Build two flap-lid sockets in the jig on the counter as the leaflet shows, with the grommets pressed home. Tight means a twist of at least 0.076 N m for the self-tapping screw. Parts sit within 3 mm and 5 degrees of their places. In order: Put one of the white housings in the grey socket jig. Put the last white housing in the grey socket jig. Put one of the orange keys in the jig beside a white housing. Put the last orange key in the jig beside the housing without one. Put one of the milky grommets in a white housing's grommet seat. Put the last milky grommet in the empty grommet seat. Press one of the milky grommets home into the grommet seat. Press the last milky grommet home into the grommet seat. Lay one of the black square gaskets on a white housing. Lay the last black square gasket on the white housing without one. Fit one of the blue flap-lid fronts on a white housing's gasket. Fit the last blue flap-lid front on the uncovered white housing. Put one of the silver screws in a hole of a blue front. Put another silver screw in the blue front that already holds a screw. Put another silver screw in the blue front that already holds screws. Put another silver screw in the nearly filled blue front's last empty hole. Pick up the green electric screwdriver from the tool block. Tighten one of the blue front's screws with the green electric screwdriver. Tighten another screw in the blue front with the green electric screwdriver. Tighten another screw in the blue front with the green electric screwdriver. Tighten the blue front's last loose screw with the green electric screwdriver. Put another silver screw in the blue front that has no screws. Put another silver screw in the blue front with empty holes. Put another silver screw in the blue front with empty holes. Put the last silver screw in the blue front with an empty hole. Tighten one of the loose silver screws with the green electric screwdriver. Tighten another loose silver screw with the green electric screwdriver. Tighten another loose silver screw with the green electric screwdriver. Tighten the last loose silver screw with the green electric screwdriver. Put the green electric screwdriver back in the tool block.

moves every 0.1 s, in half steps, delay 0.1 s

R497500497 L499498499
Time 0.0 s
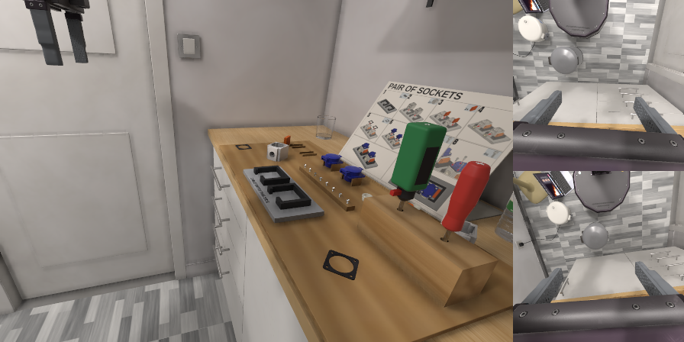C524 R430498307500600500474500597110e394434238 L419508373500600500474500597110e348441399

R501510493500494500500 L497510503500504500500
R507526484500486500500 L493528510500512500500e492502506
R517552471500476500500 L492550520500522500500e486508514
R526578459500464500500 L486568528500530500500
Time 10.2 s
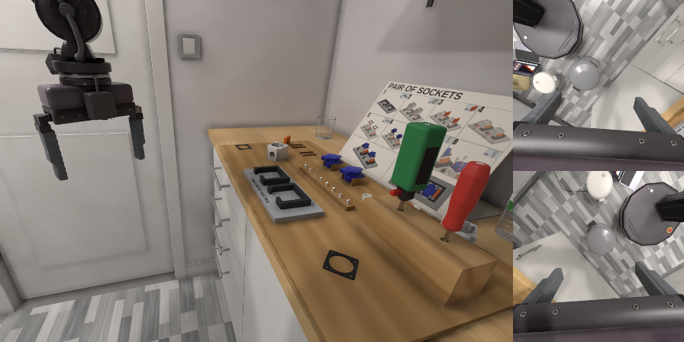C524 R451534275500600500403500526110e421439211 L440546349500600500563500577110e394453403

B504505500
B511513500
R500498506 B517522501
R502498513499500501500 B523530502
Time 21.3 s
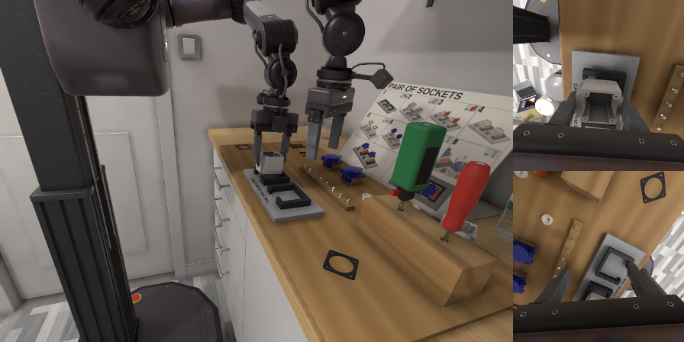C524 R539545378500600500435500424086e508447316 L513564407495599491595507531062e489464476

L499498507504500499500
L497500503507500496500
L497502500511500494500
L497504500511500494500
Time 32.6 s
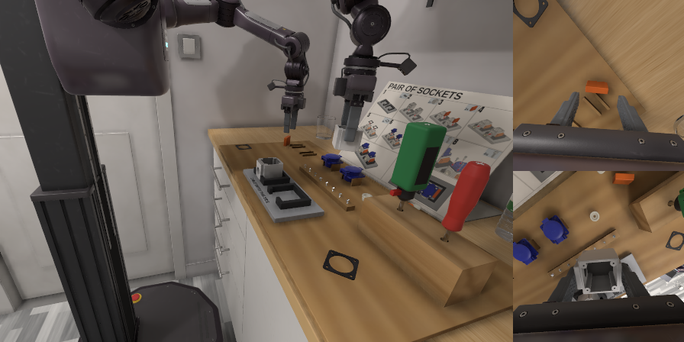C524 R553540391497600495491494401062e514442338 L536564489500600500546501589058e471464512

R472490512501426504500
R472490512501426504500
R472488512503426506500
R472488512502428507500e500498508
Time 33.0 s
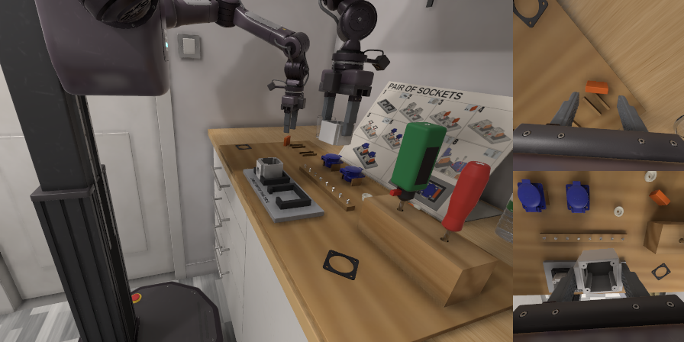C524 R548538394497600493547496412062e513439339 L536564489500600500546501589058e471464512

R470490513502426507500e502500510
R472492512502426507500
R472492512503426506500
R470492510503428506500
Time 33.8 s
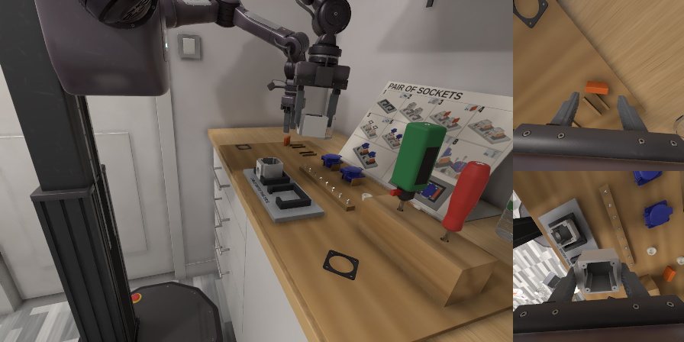C524 R535536398495600491600505504062e511436340 L536563489500600500546501589058e471464512

R457544458501462504500e509530465
R454560438501476501500e513548446
R455566431501490501500e512558439
R461562437e508554449
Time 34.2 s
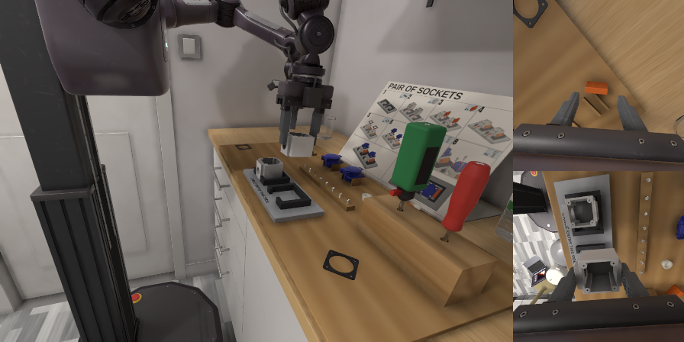C524 R526547388495600491595507530062e512441331 L536564489500600499546501589058e471464512

R474548458500500500500
R486530480
R493516493
R496512499e507518501
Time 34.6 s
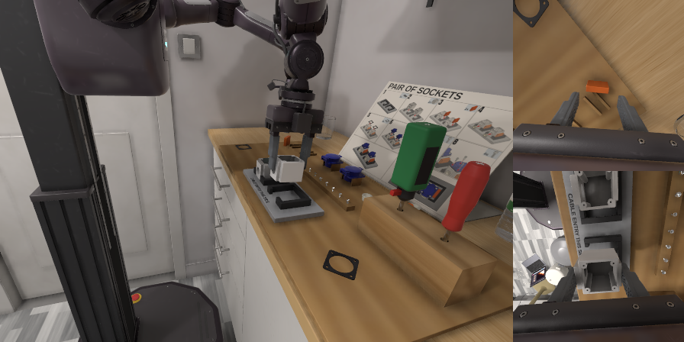C524 R521557380495600492595507530062e512449323 L536563489500600500546500589058e471464511

Re507516501
R499500499
hold
hold
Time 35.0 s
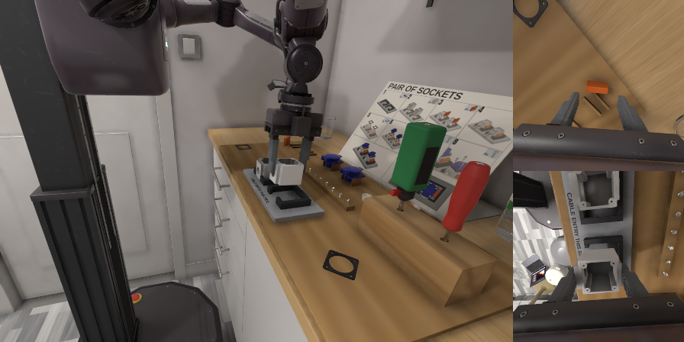C524 R521558380495599491595507530062e513451323 L536564489500600500546501589058e471464511

R500510500
R501522499
R501528499e511526508
R500526500e511534503
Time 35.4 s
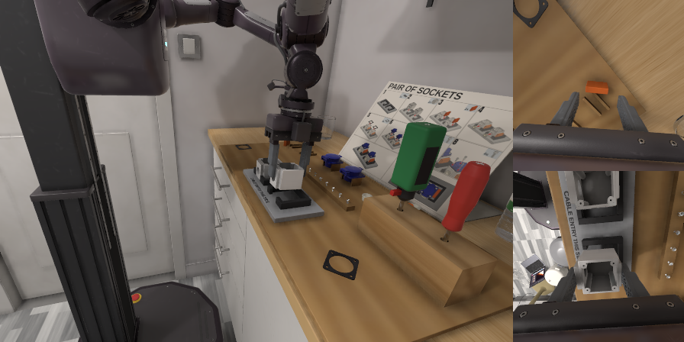C524 R521561380495599491595508530062e514453323 L536564489500600500546501589058e471464511

R501514504e509522506
R502504507e506506508
R500500506503500497500e501504501
R496500501507500496500e496508485
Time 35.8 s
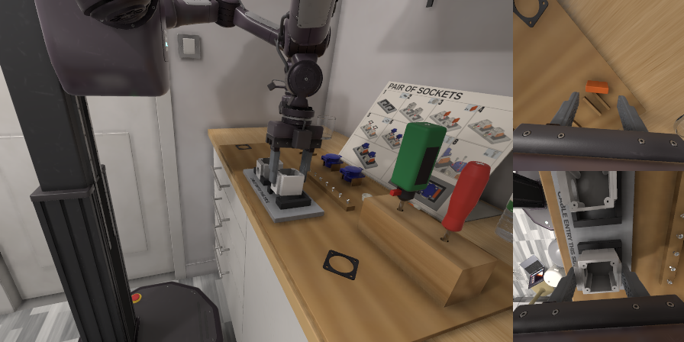C524 R522565380495600491595507530062e515457324 L536564489500600500546500589058e471464511

R494502500511500494500e491514472
R496504499511500494500
R496508499508500497500e493522476
R496512499506500497500e495528479
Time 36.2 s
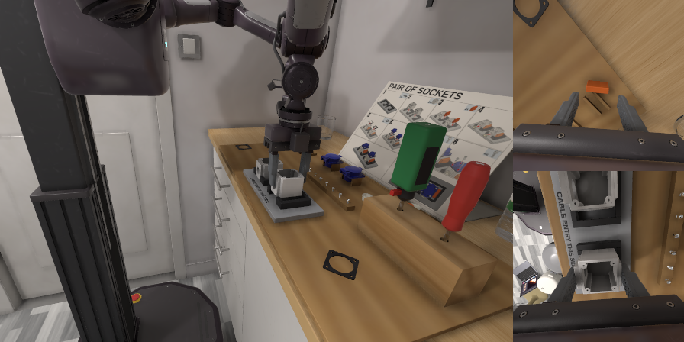C524 R522565380499600498595501530062e513459318 L536563489500600500546500589058e471464511

R497514500e500524489
R497512500e504518501
R497508500501500501500e503512503
Re501504501
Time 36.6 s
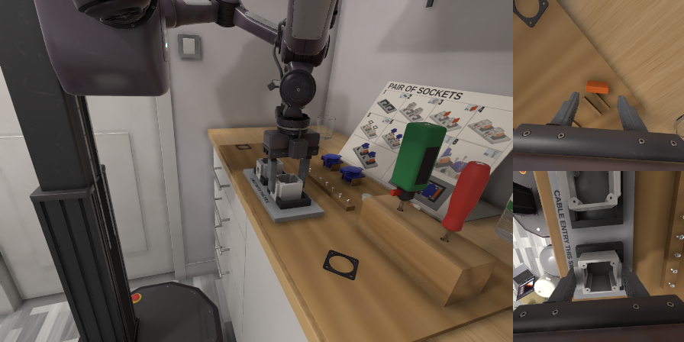C524 R522569380500600500595500531062e513464315 L536563489500600500546500589058e471464511

hold
hold
R497500500500500500515
hold
hold
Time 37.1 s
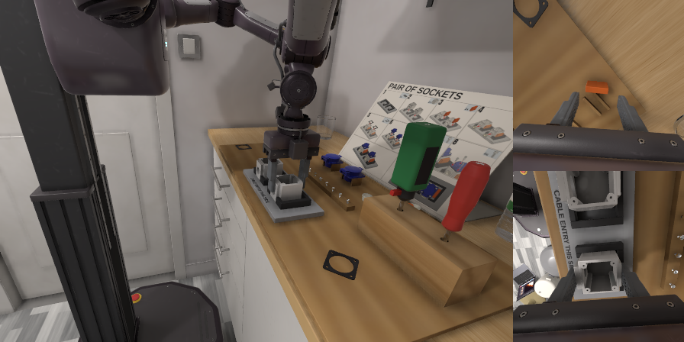C524 R522569380500600500595500531062e513465315 L536564489500600500546500589058e471464511

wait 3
R497498500
hold
hold
R497478500 L497512497501502499500
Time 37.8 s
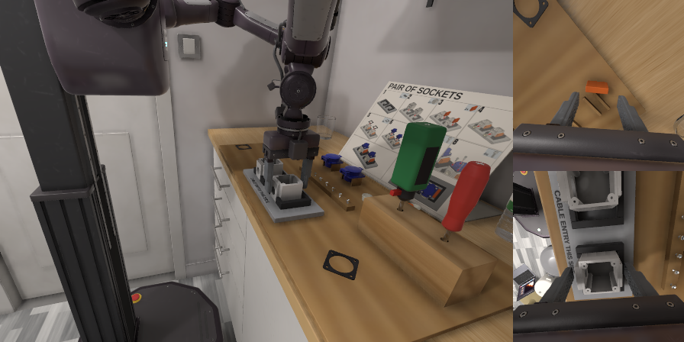C524 R522569380500600500595500531077e513465315 L536564489500600500546500589058e471464511

R499454501500502500472 L496526496501504499500
R504440504500512500500 L496534496
R511438511500528500500 L496536499e514518488
R523454522500548500500 L496530499
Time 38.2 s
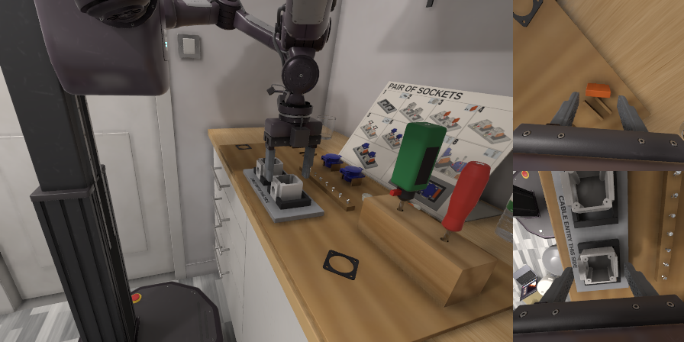C524 R522560380500600501596500527077e511461313 L536569488500600500548500588058e472467511

R533474532500566500500 L497518500500500500460
R536490538499574501500 L499510501500500500460
R537496539499576501500 L499502501500500500460
R537496536500576500500e519494546
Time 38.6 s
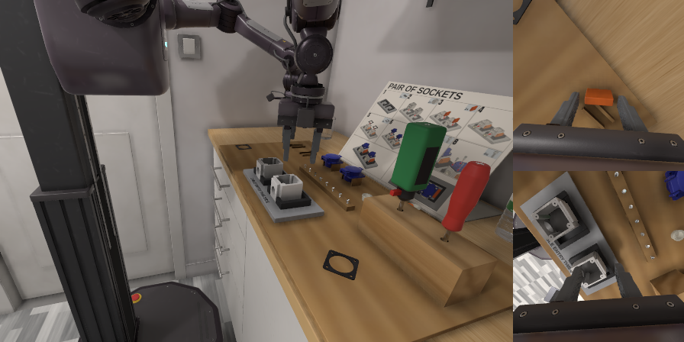C524 R529554387500600500598500480049e514460319 L535574488500600500548500588058e473469510

R536496535500576500500e515482548
R536494535499576499500e516492549 L496498499500500500460
R536494535500576497500e516506544 L497498500500500500490
R536496535501576499500e515510542 L497498500500500500490
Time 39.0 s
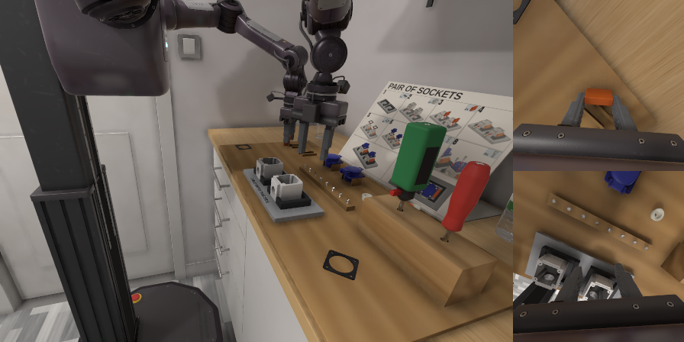C524 R538553395500600500570500429049e518458329 L535574488500600500548500588039e473469510

R537498533500576500500e512498548 L499498499500500500490
R536498529500576500500e511498547
R536496524501576499500e509508537
R534498516501576499500e509514531
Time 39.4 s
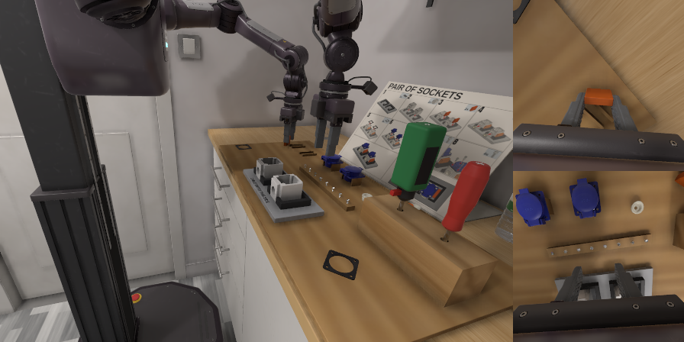C524 R547553402500600500518500402049e520458338 L536573488500600500548500588039e473469510

R534500511500576500500e506504534 L496498499
R534502505500576500500e505502530
R533502501499576499500
R530502495500576500500e505512518
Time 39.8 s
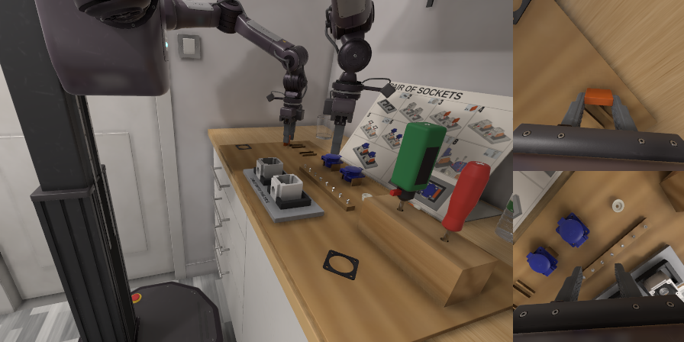C524 R555553405500600500460500408049e521459343 L535574488500600500548500588039e473469510

R530504490501576499500e502504513
R529504481500576500500e503510508
R531504477500576500500e504518504
R528508471500576500500e503516500
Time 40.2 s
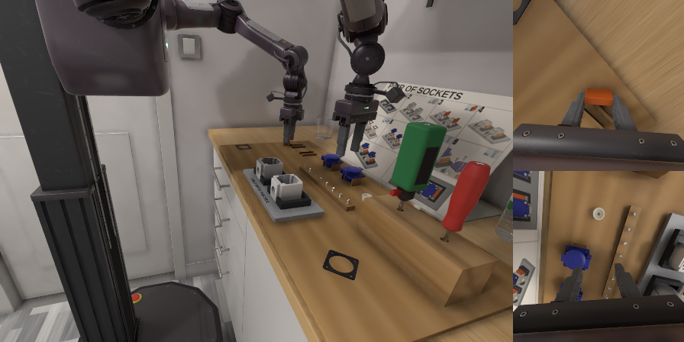C524 R563554403500600500415500447049e522461345 L535574488500600500548500588039e473469510

R528508466500576500500e501508501
R526508461499576499500e501512496
R526508459499576499500e501518490
R526510456500576500500e501522487
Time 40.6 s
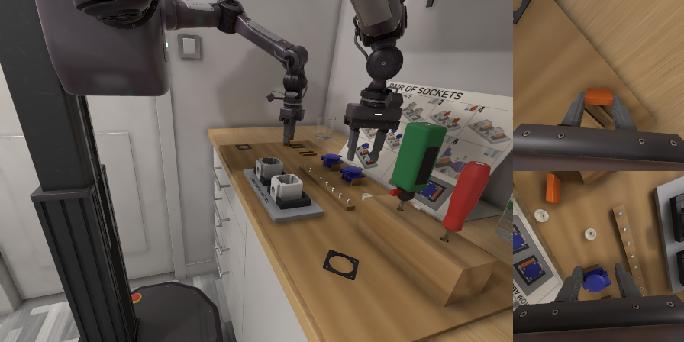C524 R570556396500600500400500503049e522464343 L535574488500600500548500588039e473469510

R528508454500576500500e501522490
R525510454500576500500e501510499
R526510456500576500500e501510501
R528508457501576499500e501514499
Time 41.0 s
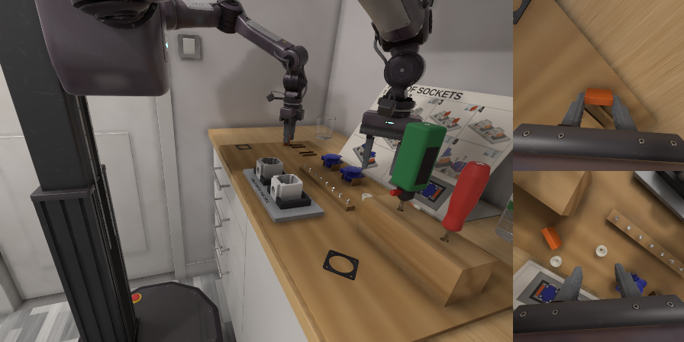C524 R576559386500600500419500559049e522467339 L535574488500600500548500588039e473469510

R523510456500576500500
R525508454500576500500
R526510456500576500500e503516508
R523510456500574500500e503512514
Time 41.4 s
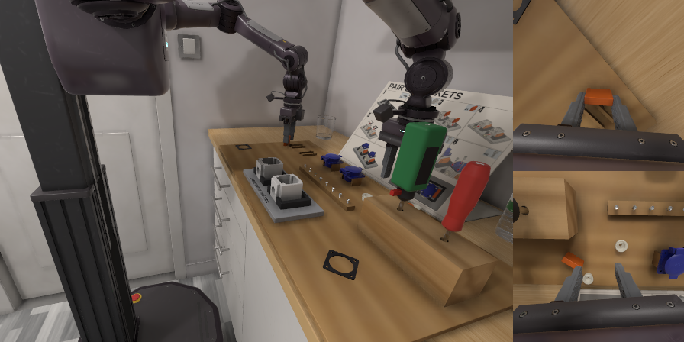C524 R583561376500600500466500594049e522470337 L535574488500600500548500588039e473469510

R523506459499570499500e504514513
R518506467499556499500
R510504479500538500500
R503500489500520500500
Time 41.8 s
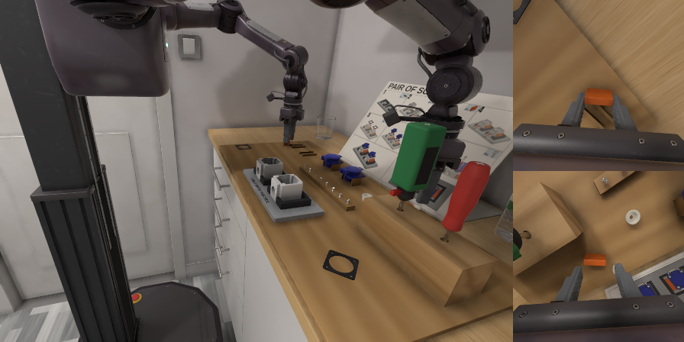C524 R588563367500600500518500598049e522473337 L535574488500600500548500588039e473469510

hold
hold
hold
hold
hold
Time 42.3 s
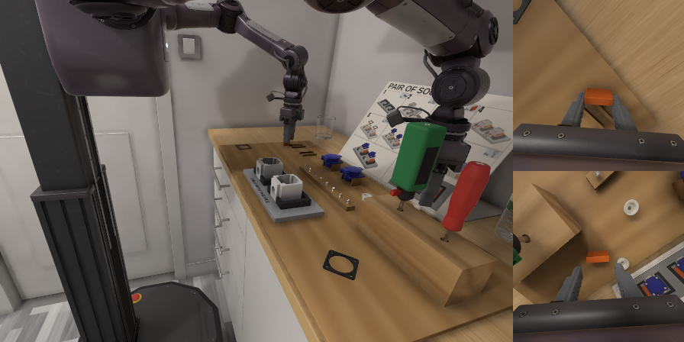C524 R589563366500600500526500596049e523474338 L535574488500600500548500588039e473469510

R494498500
hold
hold
L497478497
L496456493500502500500
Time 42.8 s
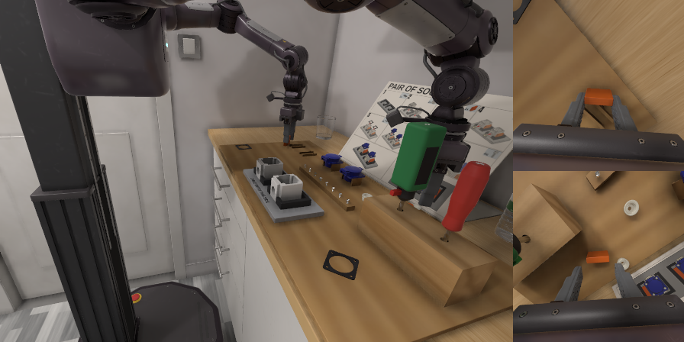C524 R589563366500600500526500596049e522474338 L535573488500600500548500588039e473469510

L492446470500508500500
L485448441500514500500e507466484
L480454411500520500500
L477460391500526500500
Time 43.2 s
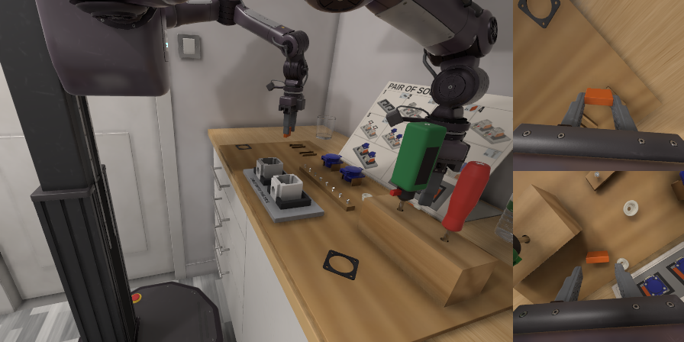C524 R589563366500600500526500596049e522473337 L533562479500600500555500584039e472462510

L476464384500528500500
R496498499 L477466383500528500500
L477472383499530501500e536484440
L474478383499530501500e536484434
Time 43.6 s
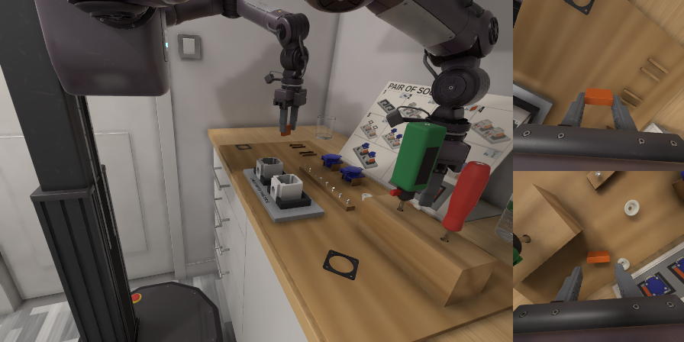C524 R589563366500600500526500596049e522473338 L529554453500600500572499570039e477458502

L473486382500528500500e536492429
L474492380500528500500e536500423
L474500380500528500500e534506416
L476506382499528499500e528506410
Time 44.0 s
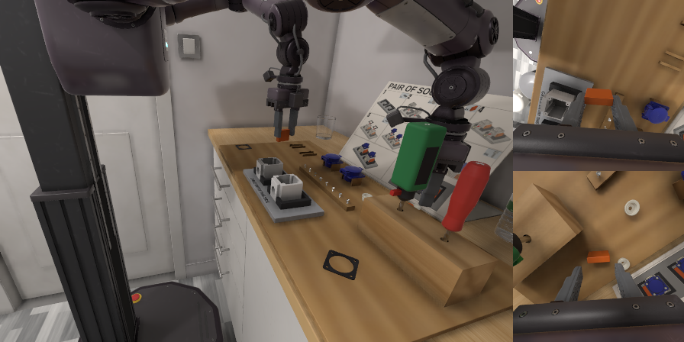C524 R589563366500600500526500596049e522473338 L523552426500600501585500552039e484455486

L476508384499528499500
L476506393500526500500
L482508424500518500500
L488510458499510499500
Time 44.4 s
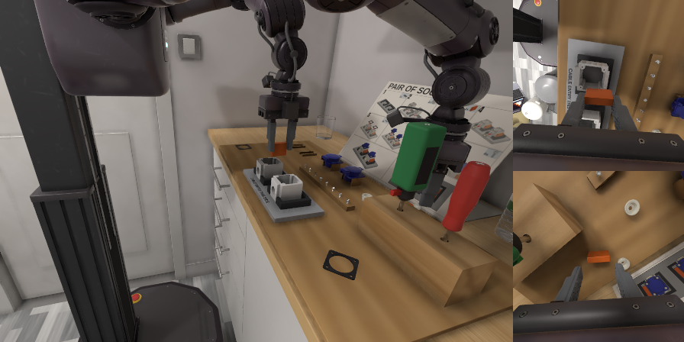C524 R589563365500600500526500596049e522473338 L518554401500600501594500534039e489457466

L494512483
L496512499
L497508503
hold
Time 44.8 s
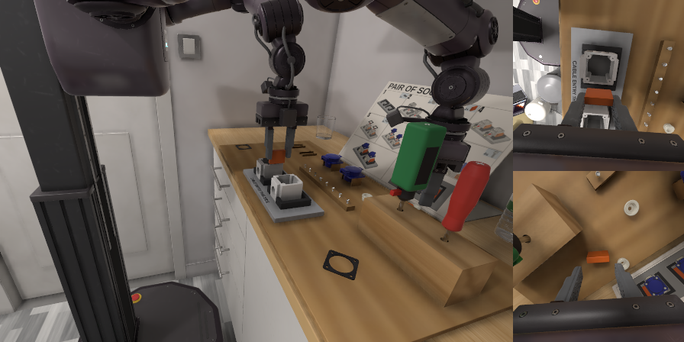C524 R589563366500600500526500596049e523473338 L517557397500600501595500531039e490459461

hold
hold
L496514501
L496528504499502501500
